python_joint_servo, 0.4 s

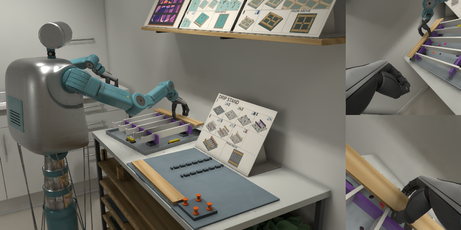R joints 61 12 -32 54 20 -67 26, 689 -209 86, 0 4 -100, 99 -11 0, 50, tips 16 13 124, 21 78 125, 5 78 125. L joints 82 50 -72 120 58 -77 51, 483 159 212, 0 0 -100, -95 32 0, 0, tips 14 -42 123, 21 -50 125, 4 -49 124. Torso joints 356. Base. Camera -707 -1643 687, 66 70 -28, 72 -69 -2
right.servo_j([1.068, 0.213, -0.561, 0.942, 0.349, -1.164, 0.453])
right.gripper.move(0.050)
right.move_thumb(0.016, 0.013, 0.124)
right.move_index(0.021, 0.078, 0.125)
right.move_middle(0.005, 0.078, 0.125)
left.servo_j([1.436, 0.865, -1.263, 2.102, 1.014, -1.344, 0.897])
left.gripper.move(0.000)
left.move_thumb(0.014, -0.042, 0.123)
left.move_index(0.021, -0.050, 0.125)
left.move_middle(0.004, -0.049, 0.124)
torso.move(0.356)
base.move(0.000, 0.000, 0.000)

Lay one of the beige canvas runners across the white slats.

right.servo_j([1.069, 0.212, -0.560, 0.940, 0.351, -1.164, 0.452])
right.gripper.move(0.057)
right.move_thumb(0.016, 0.009, 0.124)
right.move_index(0.021, 0.082, 0.125)
right.move_middle(0.004, 0.082, 0.125)
left.move_thumb(0.016, -0.053, 0.119)
left.move_index(0.020, -0.042, 0.122)
left.move_middle(0.004, -0.046, 0.123)
